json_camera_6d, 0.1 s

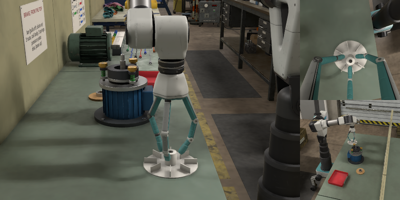R 50 126 952, 1 95 33, 72 22 -66, 42, tips 0 -27 199, 24 14 200, -24 14 200. Base. Camera 466, -1 -95 -32
{"arm": {"position": [0.050, 0.126, 0.952], "rotation": [0.698, -0.238, 0.675, 0.716, 0.224, -0.661], "gripper": 0.042, "thumb": [0.000, -0.027, 0.199], "index": [0.024, 0.014, 0.200], "middle": [-0.024, 0.014, 0.200]}, "base": [0.000, 0.000, 0.000]}

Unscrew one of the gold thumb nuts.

{"arm": {"position": [0.046, 0.078, 0.945], "rotation": [0.723, -0.230, 0.652, 0.691, 0.231, -0.685], "gripper": 0.044, "thumb": [0.000, -0.027, 0.199], "index": [0.025, 0.015, 0.200], "middle": [-0.025, 0.014, 0.200]}, "base": [0.000, 0.000, 0.000]}
